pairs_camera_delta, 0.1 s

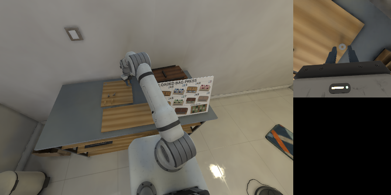R -173 -138 996, 0 60 80, 71 -56 42, 32. Base. Head -10 53. Camera 755, 0 -60 -80

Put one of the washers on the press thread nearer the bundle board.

position x=+1 y=+7 z=+7 | base forward=+0 left=+0 turn_left=+0.0
